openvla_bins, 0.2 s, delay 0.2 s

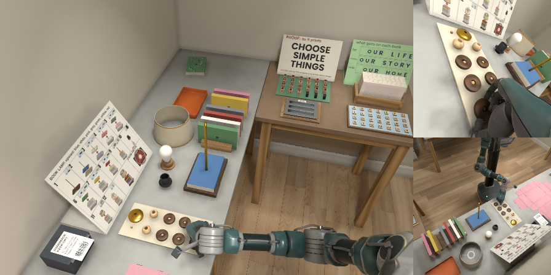R -40 373 1128, 1 72 69, -40 -63 67, 24, tips 16 20 106, 16 74 107, 6 43 72, -10 40 63, -21 39 57. Base. Camera 1054, -1 -72 -69

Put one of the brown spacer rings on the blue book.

132 109 117 128 129 129 24 128 128 128 128 128 128 128 128 126 128 128 127 128 128 127 128 128 128
